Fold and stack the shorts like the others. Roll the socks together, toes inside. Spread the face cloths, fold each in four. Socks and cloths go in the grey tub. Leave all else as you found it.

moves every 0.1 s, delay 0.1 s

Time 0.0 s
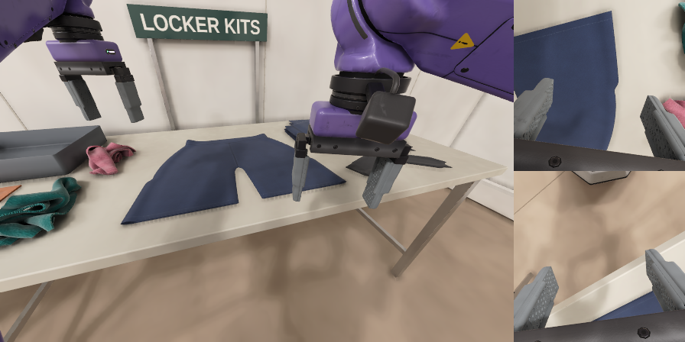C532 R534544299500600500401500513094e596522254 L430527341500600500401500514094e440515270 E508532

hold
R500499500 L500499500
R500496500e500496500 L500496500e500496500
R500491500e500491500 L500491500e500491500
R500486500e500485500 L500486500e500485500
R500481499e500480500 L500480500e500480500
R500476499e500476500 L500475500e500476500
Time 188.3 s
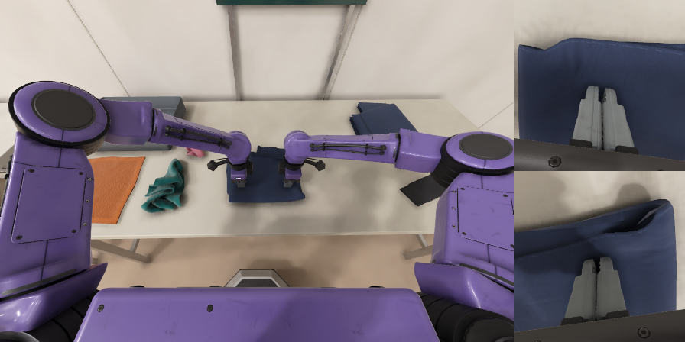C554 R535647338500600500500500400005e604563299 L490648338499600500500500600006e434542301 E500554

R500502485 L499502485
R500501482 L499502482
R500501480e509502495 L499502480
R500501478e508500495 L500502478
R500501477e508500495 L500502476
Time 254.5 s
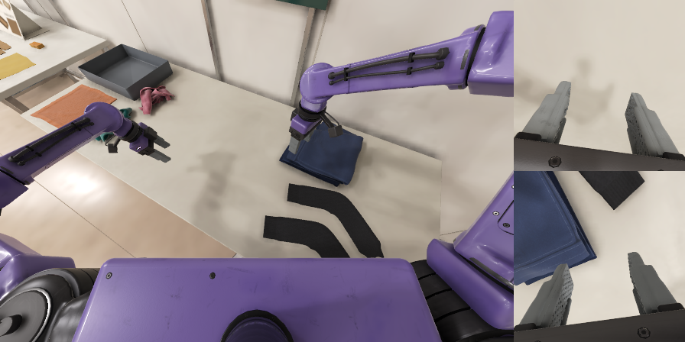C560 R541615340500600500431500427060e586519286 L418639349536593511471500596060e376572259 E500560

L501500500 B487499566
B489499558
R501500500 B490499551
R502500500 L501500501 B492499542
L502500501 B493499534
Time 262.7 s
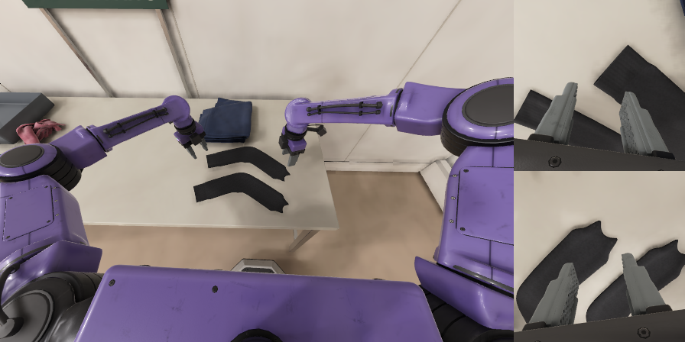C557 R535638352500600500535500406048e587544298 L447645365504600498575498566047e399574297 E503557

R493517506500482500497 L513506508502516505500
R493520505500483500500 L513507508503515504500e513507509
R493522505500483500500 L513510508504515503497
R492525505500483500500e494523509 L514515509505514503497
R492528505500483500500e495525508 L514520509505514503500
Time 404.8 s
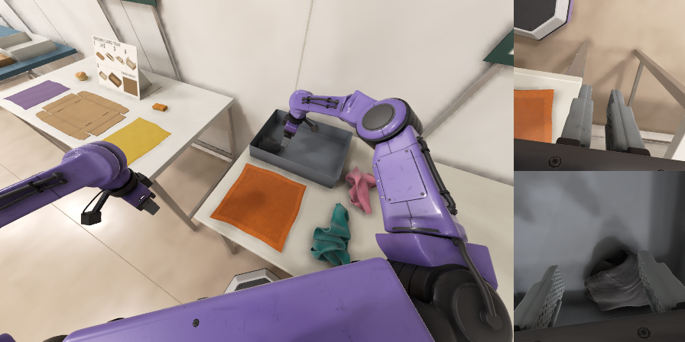C554 R541644398493599512459508409080e572557319 L427623302500600500413500548019e374563237 E489554

R490477481489497494500
R493486488492498496500
R496493494
R499498498498499499500
R500500499
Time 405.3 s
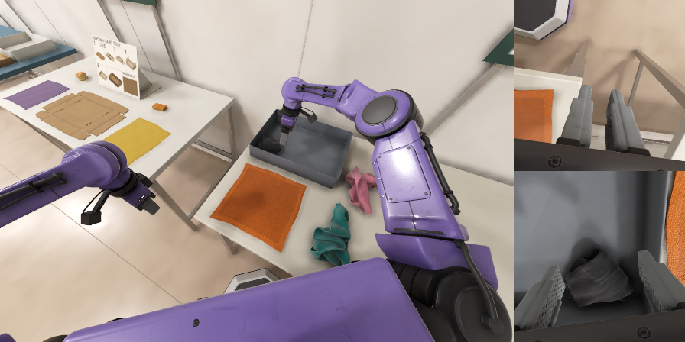C554 R538636393500600501462500407080e569555319 L427623302500600500413500548019e374563237 E489554

hold
hold
R499500498500496500497 L506501500500500500503
R498500495500491500493 L512502500500500500505
R497500493500487500500 L519504501
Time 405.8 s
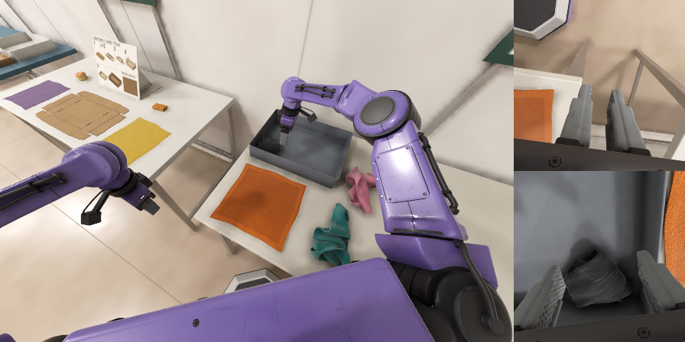C554 R537637392500600500464500407072e569555319 L428623302500600500412500548024e374563238 E489554

R497500491500485500497 L523505501
R496501490500485500500 L526506502
R496501489500484500496 L528507502500500500504
R496501488500485500500 L530508501
R496501487500485500497 L532509501
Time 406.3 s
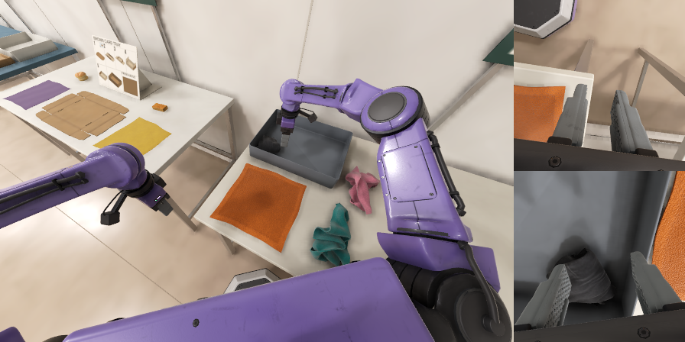C554 R536637388500600500487500401066e572552318 L439625302500600500412500548028e377560247 E489554

R495502486499485500500 L534509501e513497529
R495502485499485500496 L535510502500500499504
R494502485500485500500 L536511502
R494502485500485500496 L536512502
R494502485500485500500 L536512501
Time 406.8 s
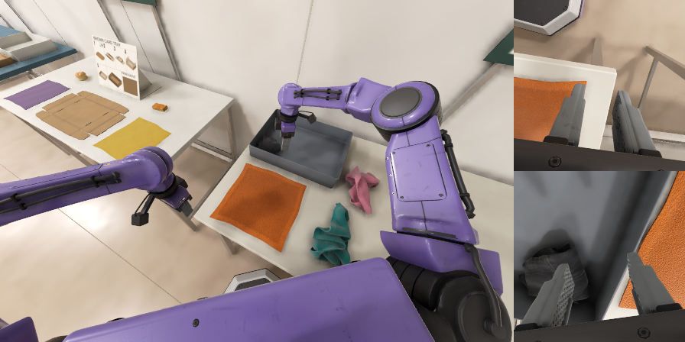C554 R534637382500600500509500400055e575550317 L453630303500600499412500548032e384558260 E489554

R495502484500485500497 L536513501501501500504e523500532
R495503484500485500500 L536513501e524501531
R494503485500485500496 L535514501e525504530
R495503485499485500500 L534514500e524504527
R495503486499485500497 L532514500500500499504e524505525
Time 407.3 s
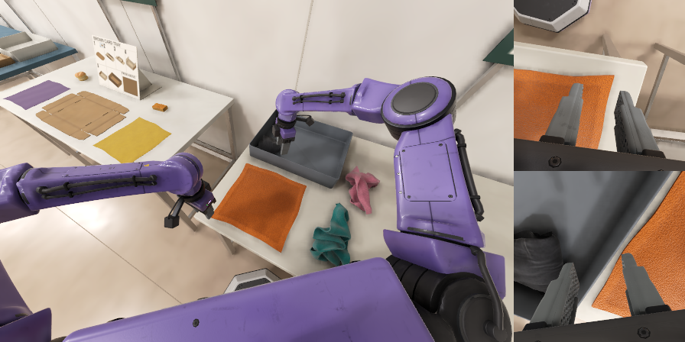C554 R531639376500600500530500405048e577548315 L468635304499600500413499549036e393558273 E489554

R495504486500485500500 L530514500e522506522
R495504486500484500500 L528514500e524506521
R495506486500484500500 L527515500e522507519
R495508486500483500500 L527516500500499500500e523508519
R496512486500483500500 L526517500
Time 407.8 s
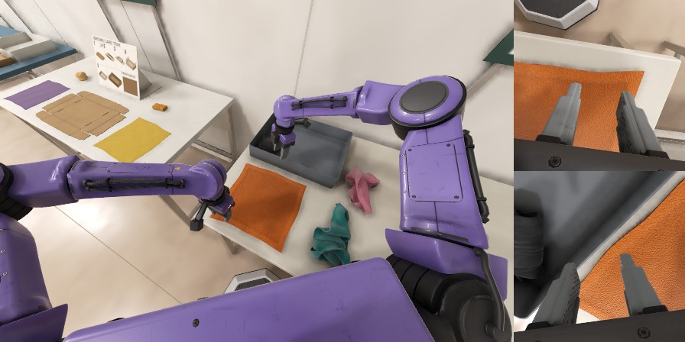C554 R530640371500600500549500413045e580547315 L479641304500600500413500549040e403560282 E489554

R496516485500482500497 L527519499500498500500
R496520485499482500500 L527521499
R495523485500482500500e505513503 L526522499
R495524486500482500500e505514503 L525523499501499499500
R495525486500482500500e503515504 L523522499
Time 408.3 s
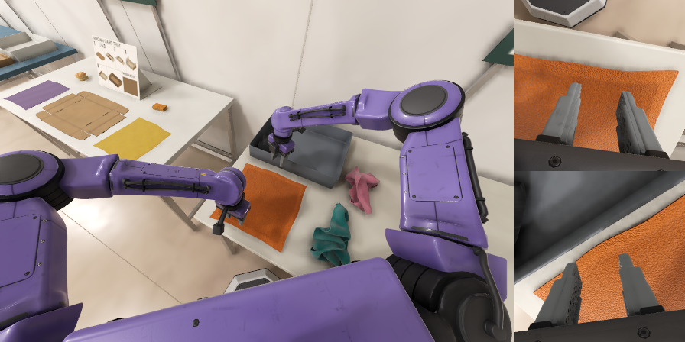C554 R528648365500600500569500428042e581551316 L490649304499600499412500547040e414565289 E489554

R496525488500482500500e502513503 L520522499501499499500
R497524489500482501500e500513504 L517521499500498500500
R498522492500482501500e501513503 L512519499
R498519495500483500500 L509517499
R499517497500488500500 L505515499
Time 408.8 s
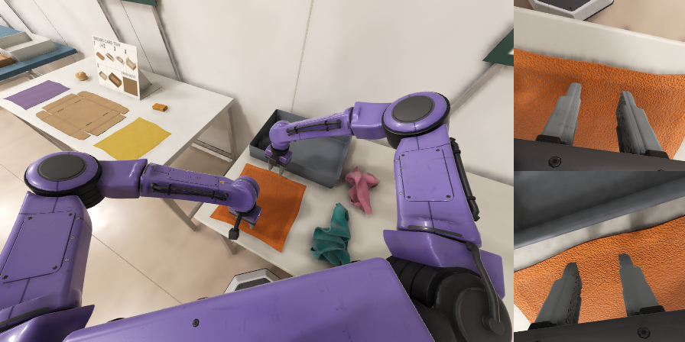C554 R526658360500600500585500448042e581557317 L497658303500600500411500545040e421570292 E489554

R499514499 L502514500e502512501
R500513499 L500513500
R500512500 L500512500
R500510500 L500510500
R500508500 L500508500
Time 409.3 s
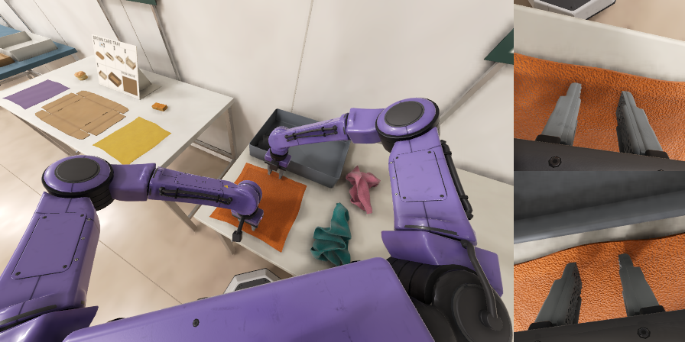C554 R526663360500600500589500455042e580559318 L498663303500600500411500545040e423573293 E489554

hold
hold
hold
hold
R501501500 L500501499
R501503500 L500503499
